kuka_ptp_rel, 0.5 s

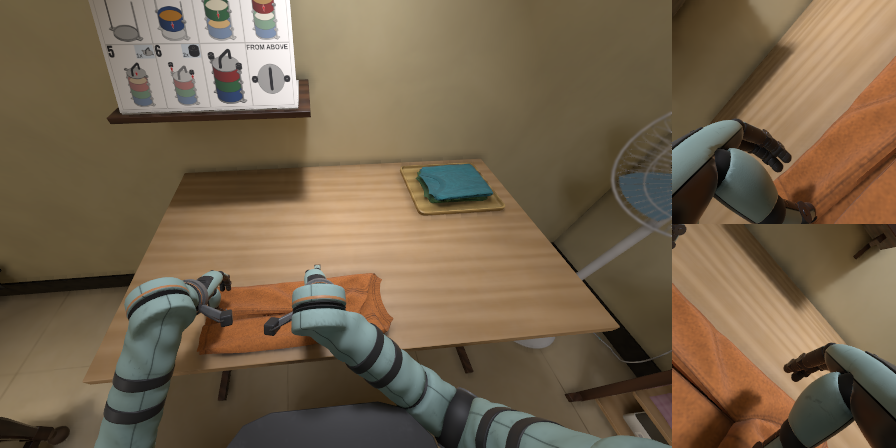R joints 22 -1 -45 117 23 -126 89, 383 12 864, 5 0 -100, 100 0 5, 81, tips 12 -11 103, 18 89 104, 3 90 105. L joints 5 13 -8 131 40 -111 52, 401 215 852, 0 0 -100, -100 0 0, 43, tips 12 -11 104, 17 -67 105, 3 -67 105. Torso joints 259. Base. Head -5 42. Camera 131 -6 1383, 66 -7 -75, -9 -100 1

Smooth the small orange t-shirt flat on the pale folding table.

R: PTP_REL {A1 4.50, A2 -2.83, A3 -1.11, A4 -5.57, A5 4.44, A6 -3.53, A7 5.52}
L: PTP_REL {A1 -1.68, A2 -0.39, A3 -1.08, A4 1.84, A5 -0.92, A6 -0.37, A7 0.48}
L: GRIP(43.5)
